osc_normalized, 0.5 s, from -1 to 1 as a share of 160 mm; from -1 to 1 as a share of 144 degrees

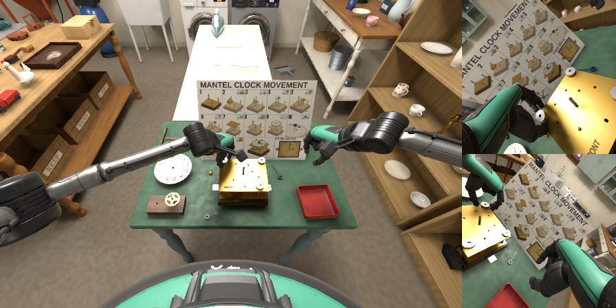R 428 -240 1035, 1 1 -100, 94 34 1, 17, tips 15 24 124, 15 69 125, 6 44 74, -9 40 66, -22 39 59. L 464 23 968, 0 2 -100, -91 41 1, 30, tips 15 -24 125, 24 -69 125, 6 -69 126, -10 -40 62, -21 -39 56. Base. Head 0 52. Camera 77 0 1489, 62 0 -78, 0 -100 0

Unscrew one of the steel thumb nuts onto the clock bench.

[0.000, 0.000, 0.000, 0.000, 0.000, 0.000, 0.64, 0.000, 0.000, 0.000, 0.000, 0.000, 0.000, 0.000, 0.000, 0.000, 0.000, 0.000, 0.000, 0.000, 0.000, 0.000, 0.003, 0.002, -0.001, 0.001, 0.005, -0.334, 0.35, 0.003, -0.004, -0.006, 0.000, -0.008, 0.000, 0.006, -0.004, -0.006, 0.000, 0.002, 0.016, -0.003, 0.001, 0.010, 0.000, 0.000, 0.000, 0.000, 0.000]
